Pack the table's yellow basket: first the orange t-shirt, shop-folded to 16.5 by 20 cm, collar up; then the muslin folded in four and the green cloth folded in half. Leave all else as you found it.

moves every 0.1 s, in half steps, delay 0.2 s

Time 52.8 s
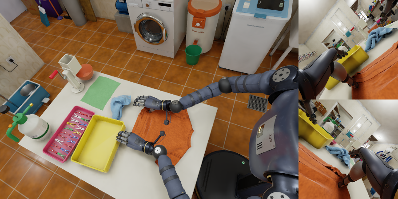C557 R460733383438575524426434515096t515488623i521605624m504606625r487606622l472604603e583708398 L440734333438575524565566462096t515512623i521395624m504394625r488394622l472396602e516704238

R523464492495500488500t500515501i500488500m500487500r500489500l500492504 L522464490493502488500t500485501i500514501m500513501r500511500l500508504
R536468490499494483500t500513500i500489500m500488500r500489500l500491504 L536470484488506484500t500487500i500512500m499513500r500511500l501509504
R550480488501486477500t500513500i500488500m500488500r500489500l500492503 L548478479484512483500t500487500i500511500m499512500r500512500l501508503
R553486489503480476500t500513500i500488500m500488500r500489500l500489502 L553486478482520484500t500487500i500511500m500512500r500512500l500510502e480458454
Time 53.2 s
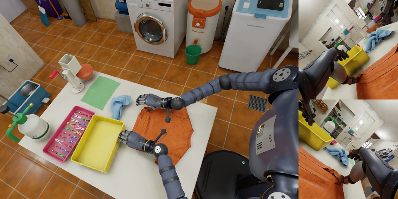C557 R465727381445581521420441516069t515505624i521587625m504590625r488592622l472594608e584704404 L445727331445581522569558458069t515495624i521412626m504410625r488408622l472406607e513700233

R552490493506476479500t500512500i500488500m500488500r500489500l500488500e521452556 L550488480483524487500t500488500i500511500m500512500r500512500l500513501
R550492494508474481500t500510500i500493500m500488500r500488500l500489500 L548492481482524490500t500490500i500512500m500512500r500512500l500511500
R547494496508472481500t500508500i500495500m500495500r500488500l500490499 L545494482481526492500t500492500i500506500m500505500r500511500l500510499
R545494495507472483500t500502500i500497500m500495500r500494500l500495500 L541494481483526493500t500498500i500505500m500505500r500505500l500503500
